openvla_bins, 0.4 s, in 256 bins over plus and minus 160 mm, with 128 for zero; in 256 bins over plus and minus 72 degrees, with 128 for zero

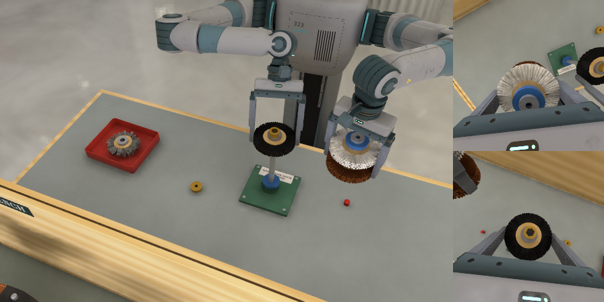R 135 -34 1162, -5 96 28, -99 -8 12, 116. L 309 23 1026, 3 67 74, -79 -44 43, 116. Base. Camera 1082, -3 -67 -74

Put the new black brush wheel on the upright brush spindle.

129 151 155 128 128 128 217 128 128 128 128 128 128 217 128 128 128
